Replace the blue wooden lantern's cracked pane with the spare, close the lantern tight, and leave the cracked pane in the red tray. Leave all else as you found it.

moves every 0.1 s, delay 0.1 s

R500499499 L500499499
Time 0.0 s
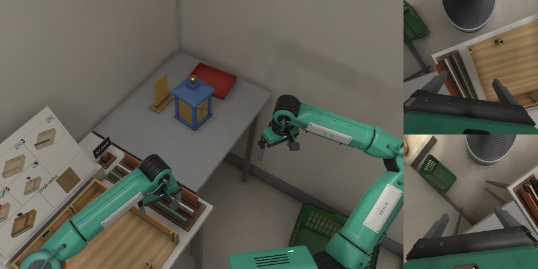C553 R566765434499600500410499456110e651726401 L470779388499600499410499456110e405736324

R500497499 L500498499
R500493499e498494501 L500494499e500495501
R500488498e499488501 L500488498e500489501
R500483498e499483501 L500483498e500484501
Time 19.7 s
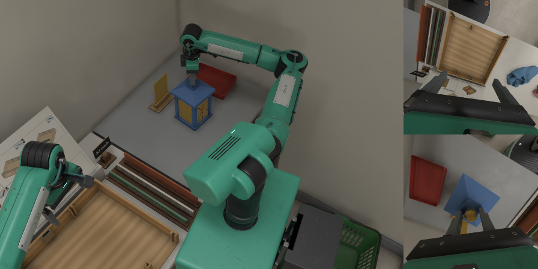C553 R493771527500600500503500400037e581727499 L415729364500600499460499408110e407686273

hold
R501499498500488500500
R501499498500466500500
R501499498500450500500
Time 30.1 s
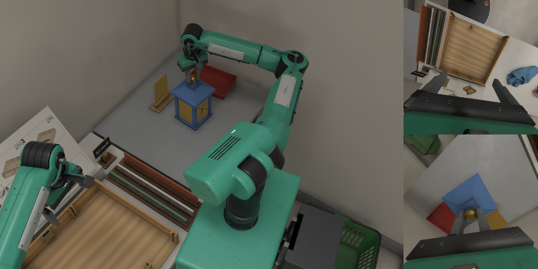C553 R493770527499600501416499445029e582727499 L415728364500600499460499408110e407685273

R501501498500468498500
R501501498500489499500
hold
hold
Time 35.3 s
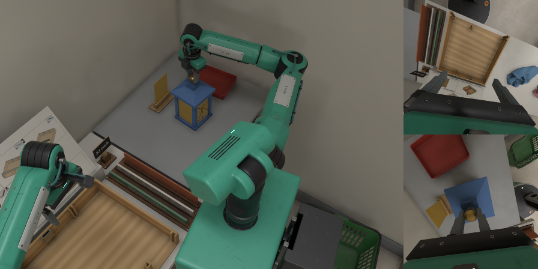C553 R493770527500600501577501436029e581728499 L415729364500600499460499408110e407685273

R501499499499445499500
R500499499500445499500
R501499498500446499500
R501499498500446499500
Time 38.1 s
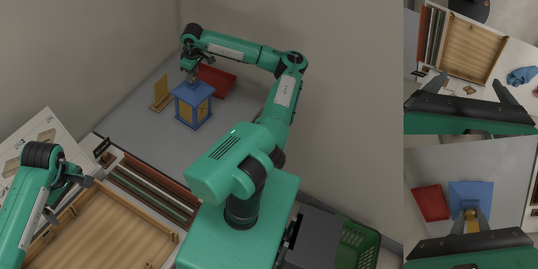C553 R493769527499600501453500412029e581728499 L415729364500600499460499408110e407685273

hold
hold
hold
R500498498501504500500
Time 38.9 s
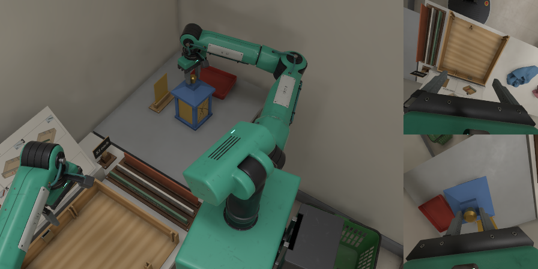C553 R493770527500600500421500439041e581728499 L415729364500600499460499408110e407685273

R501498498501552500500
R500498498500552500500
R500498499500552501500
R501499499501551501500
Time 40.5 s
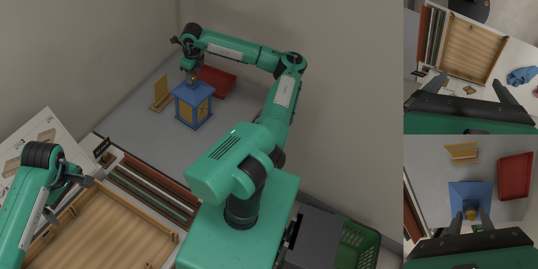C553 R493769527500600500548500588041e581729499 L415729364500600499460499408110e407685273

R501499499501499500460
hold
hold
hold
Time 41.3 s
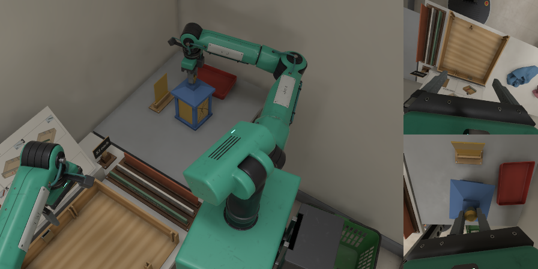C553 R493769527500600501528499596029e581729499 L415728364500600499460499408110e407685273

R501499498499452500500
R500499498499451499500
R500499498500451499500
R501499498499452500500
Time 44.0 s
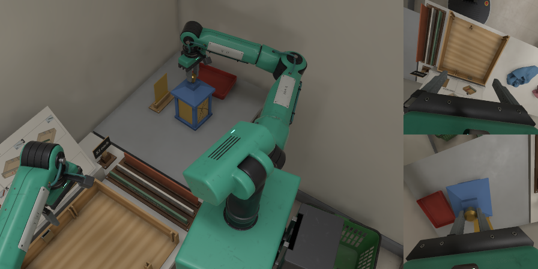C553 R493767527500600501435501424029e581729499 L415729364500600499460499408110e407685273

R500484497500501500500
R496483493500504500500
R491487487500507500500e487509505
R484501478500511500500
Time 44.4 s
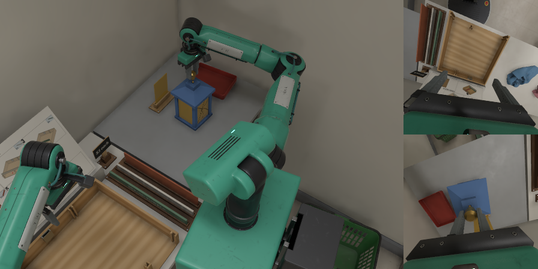C553 R492763526500600501433500425029e579730500 L415728364500600499460499408110e407685273

R477515470500515500500
R475526467500518500500
R474530467500519501500
R476533468500518501500
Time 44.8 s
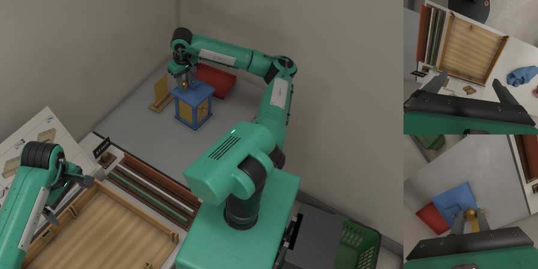C553 R484768515500600501419501441029e573736501 L415729364500600499460499408110e407685273

R477537468500516500500
R479539471500515500500
R480542473500514500500
R482541476500513501500
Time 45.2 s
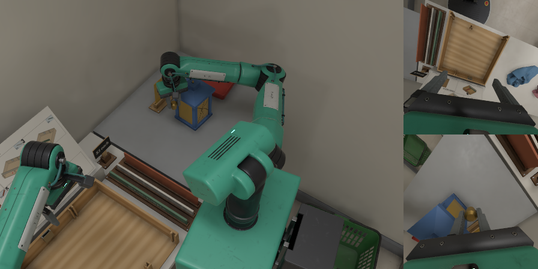C553 R474785501501600501407501464029e565746502 L415729364500600499460499408110e407685273

R483544477500513501500
R484545478500512501500
R485545479500511500500
R489542484501508500500
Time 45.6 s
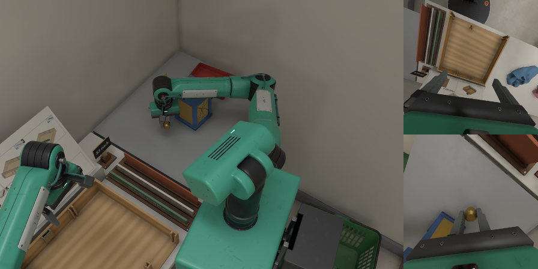C553 R466804492500600500402500483029e558757500 L415729364500600499460499408110e407685273

R493537489501505501500
R498527494
R500517498500501500500
R501511499
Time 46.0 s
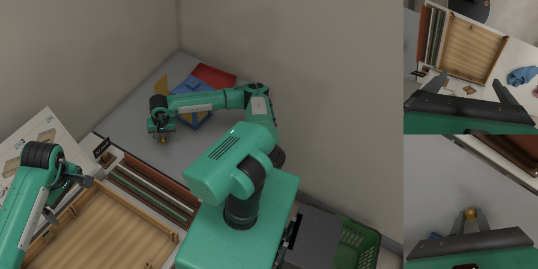C553 R462821487500600501400500491029e555765497 L415729364500600499460499408110e407685273

R500507499
R500503499
hold
hold
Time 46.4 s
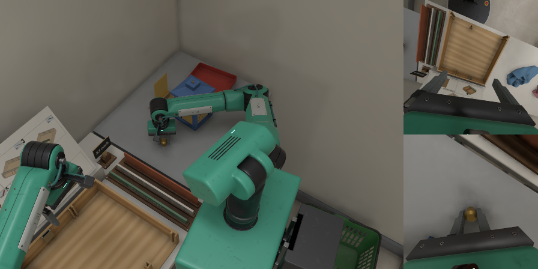C553 R462824487500600501400500492029e555766497 L415728364500600499460499408110e407685273

R500502499500500500517
hold
hold
R501498499
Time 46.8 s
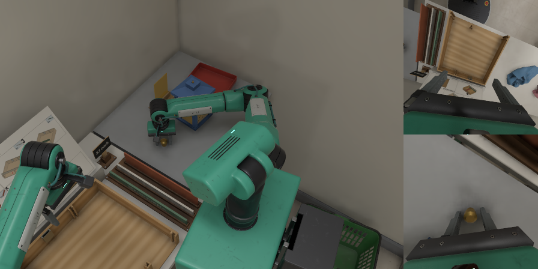C553 R462825487500600501400501492046e554766497 L415729364500600499460499408110e407685273

R501496499
R501491499
R501483499
R501471500500501500500
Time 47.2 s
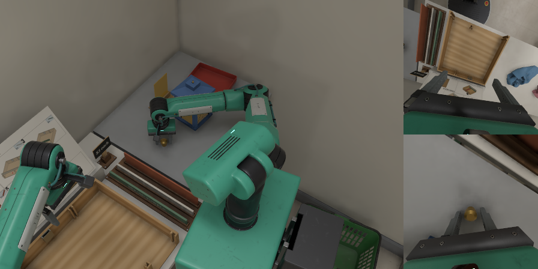C553 R462823487500600501400500492046e555766497 L415728364500600499460499408110e407685273

R503460503500502500509
R509454510500506500500
R515453516500510500509
R518454520500512500500
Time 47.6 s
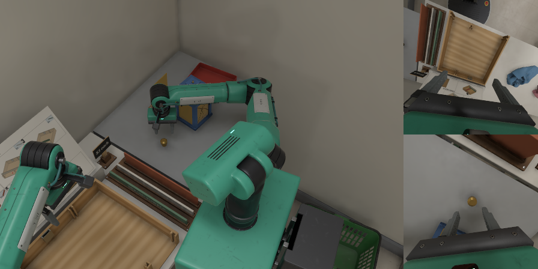C553 R465806490500600501400500498063e556760499 L415729364500600499460499408110e407685273

R519455522500513500507
R519455523500514500500
R519456523500514500505
R520460523500514500500
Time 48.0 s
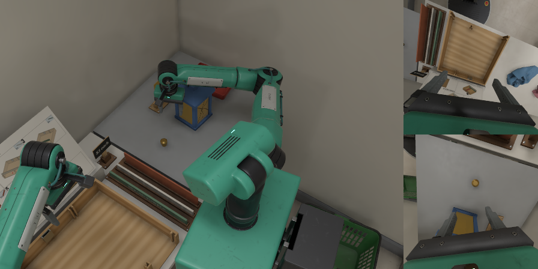C553 R473786500500600501402500518075e564748501 L415729364500600499460499408110e407685273

R522464525500515500500
R526472528500517500500
R529478533500519499500
R530480535501520499500
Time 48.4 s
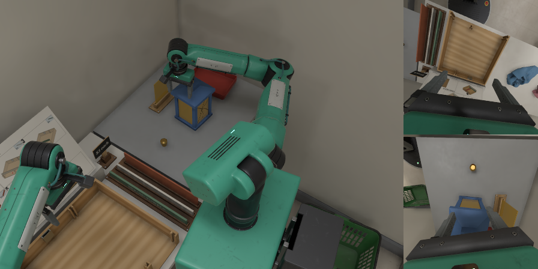C553 R483773513500600500409500542075e572739501 L415729364500600499460499408110e407685273

R528482532501519500500
R521487523501514500500
R513491514500509500500
R506495506500505500500
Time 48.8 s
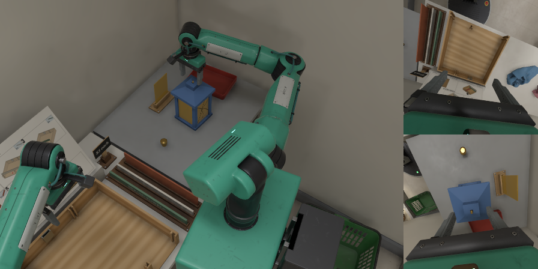C553 R492766526500600501422500562075e580730500 L415728364500600499460499408110e407685273

R502498501
hold
hold
hold
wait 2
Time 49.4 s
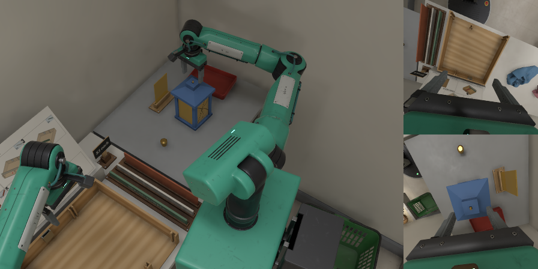C553 R493766527500600500424500565075e580729499 L415729364500600499460499408110e407685273

R501504499500499500500
R501510499500498500493
R501517499
R501522498500499500496
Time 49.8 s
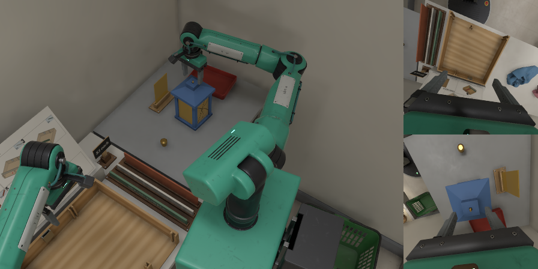C553 R493769527500600500423500563068e581729499 L415729364500600499460499408110e407685273

R501520498
R501513499
R501506499
hold
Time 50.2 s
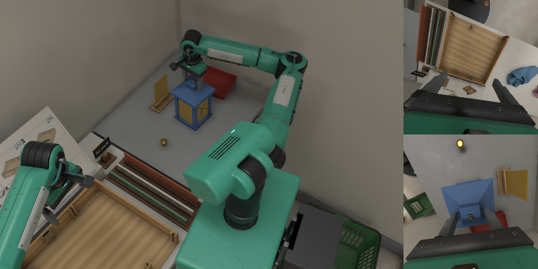C553 R493777527500600500422500563064e582728499 L415729364500600499460499408110e407685273

hold
R501499498500500500460
R501499498500500500460
R500499499501500500460
R500498499501500500460
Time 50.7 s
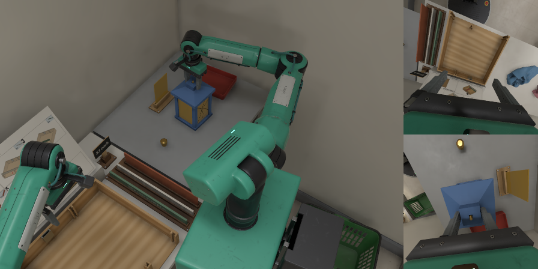C553 R493777527500600500422500563044e582728499 L415729364500600499460499408110e407685273

R501497499500500501490
R501491499500500501490
R501482498500500500490
R500467498
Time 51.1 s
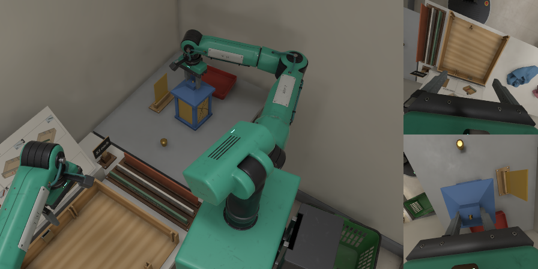C553 R493776527500600500422500563043e582728499 L415729365500600499460499408110e407685273

R500456498
R500453495
R500458490
R501472477
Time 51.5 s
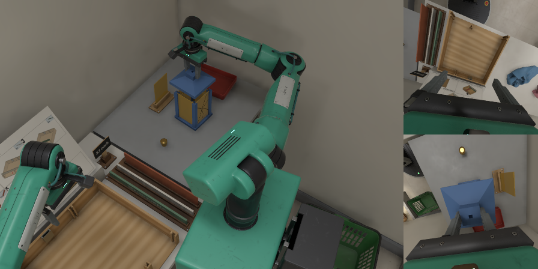C553 R493760526500600500422500563043e579730500 L415729364500600499460499408110e407685273

R501488462
R502499451
R502506446
R502514445
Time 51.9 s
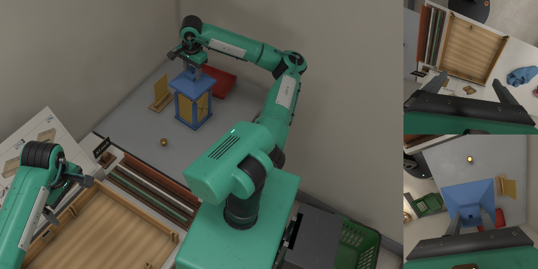C553 R494753512500600501422500563043e581727499 L415729364500600499460499408110e407685273

R501521447
R501527450
R502532454
R502538460500500501500
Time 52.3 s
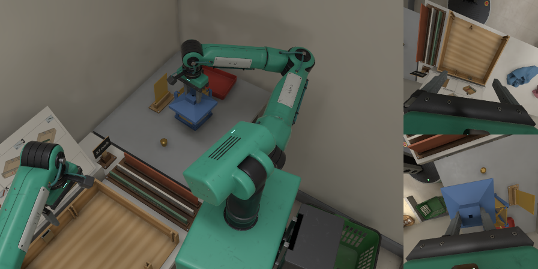C553 R495762490501600501422500563043e586722497 L415729364500600499460499408110e407685273

R502545466
R501549475
R501552482
R501553486
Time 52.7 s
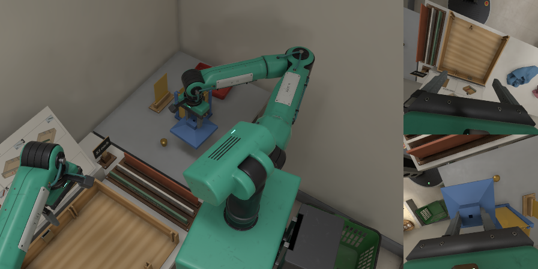C553 R496782476500600501422499563043e586722497 L415728364500600499460499408110e407685273

R501552487
R502548488
R502543491
R501531495
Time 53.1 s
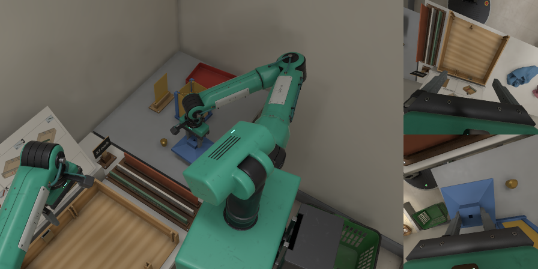C553 R496805471500600501422500563043e582730499 L415729364500600499460499408110e407685273

R501519497
R501511498
R500508499
hold
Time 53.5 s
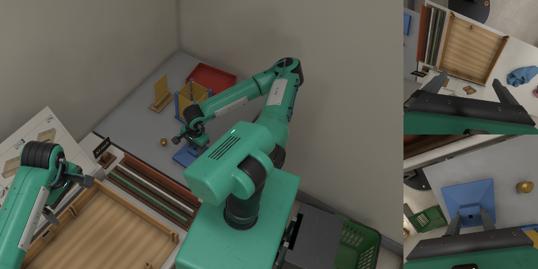C553 R496816470500600501422499563043e580736499 L415729364500600499460499408110e407685273

R501500499
hold
hold
R501500499500500500519
hold
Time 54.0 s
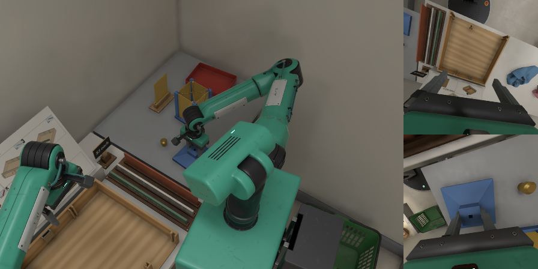C553 R496817470500600500422500563043e580736499 L415729364500600499460499408110e407685273

hold
hold
R500495499
R500488499
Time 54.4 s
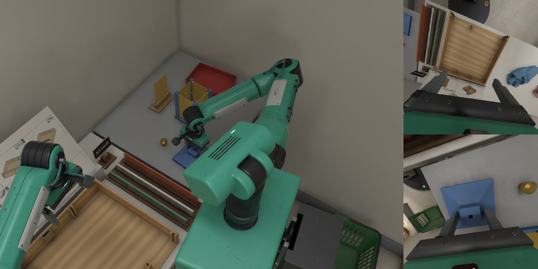C553 R496817470500600500422500563062e580736499 L415729364500600499460499408110e407685273

R501476502501500500497
R501463506
R503457515500500500487
R505457527
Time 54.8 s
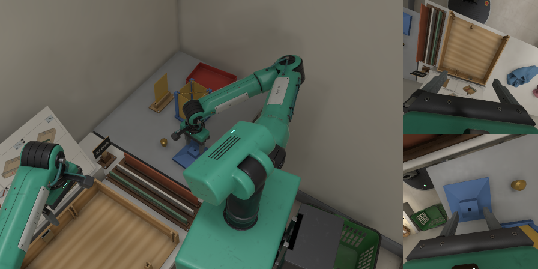C553 R496808472500600501422500563059e582731499 L415729364500600499460499408110e407685273

R506459534500500500488
R507460536e514477492
R507460538500500500494
R507462539
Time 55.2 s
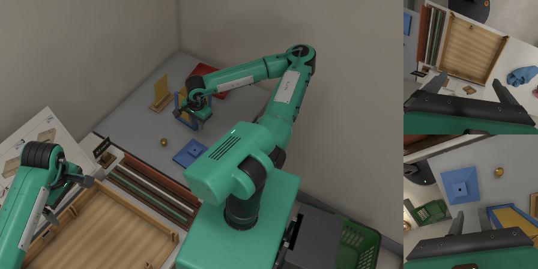C553 R498790486500600501422500563034e589717495 L415728364500600499460499408110e407685273

R507465540
R507466541
R508469540
R508472539
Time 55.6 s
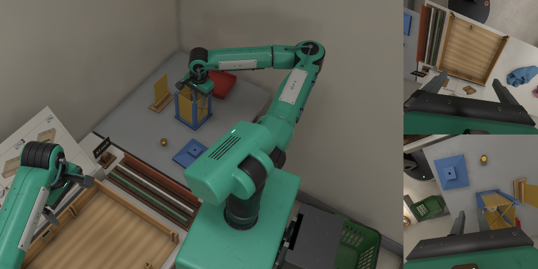C553 R500774503500600500422500563029e592712493 L415729364500600499460499408110e407685273

R506482531
R504496521
R503513512
R502528504
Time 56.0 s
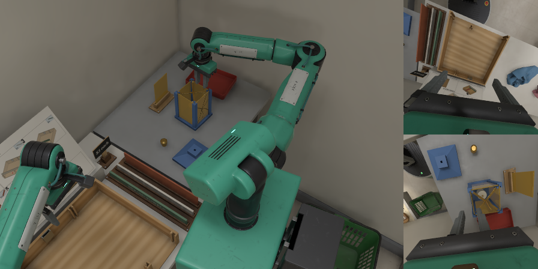C553 R502767518500600500422500563029e592712493 L415729364500600499460499408110e407685273

R501531501
R501525499
R501514499
R501505498
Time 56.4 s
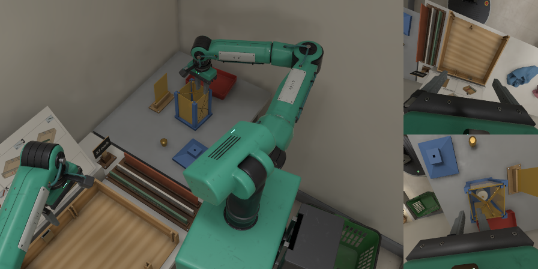C553 R503779519500600500422500563029e591713494 L415729364500600499460499408110e407685273

hold
hold
hold
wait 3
R501503499
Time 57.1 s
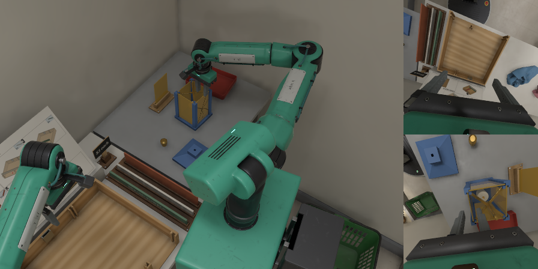C553 R503780519500600501422500563029e591713494 L415729364500600499460499408110e407685273

R501509499500500500494
R501516499
R501520499500500500495
R500517499
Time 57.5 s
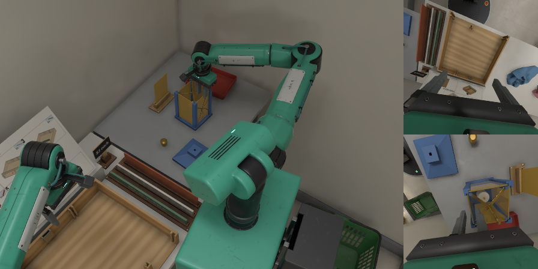C553 R503785519500600500422500563023e591713494 L415729364500600499460499408110e407685273

R501512499
R501506498
hold
hold
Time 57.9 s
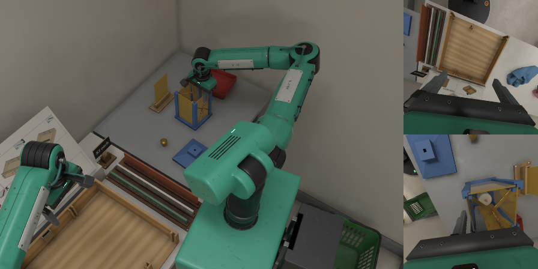C553 R503791520500600500422500563020e590715495 L415729364500600499460499408110e407685273

hold
R500498499500500500480
hold
hold
hold
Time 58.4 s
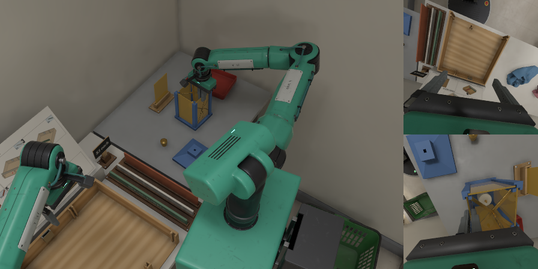C553 R503791520500600500422500563002e590715495 L415729364500600499460499408110e407685273

R501495499
R501488499
R500477498
R500465498
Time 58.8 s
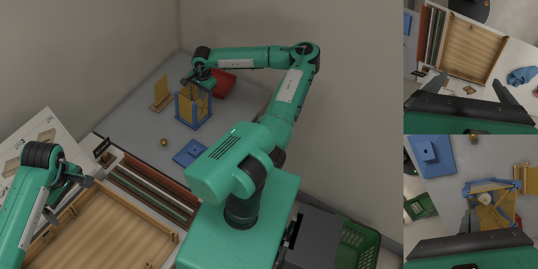C553 R503789520500600500422500563002e590714494 L415729364500600499460499408110e407685273

R501457499
R501455499
R501455499
R500455499
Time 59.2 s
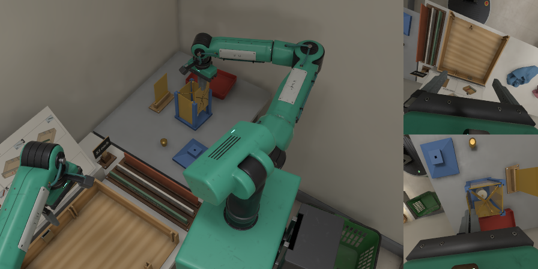C553 R503772519500600500422500563002e592712493 L415729364500600499460499408110e407685273

R500456499
R500455499
R501454503501500501500e489519508
R502455510502499502500e483527511
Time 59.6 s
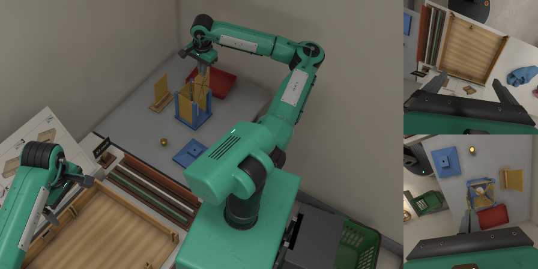C553 R503753520500600500422500563002e591714494 L415729364500600499460499408110e407685273

R503463515502498503500e482526511
R503477516502498502500e486519508
R503486515503499502500e490512505
R503489514503499502500
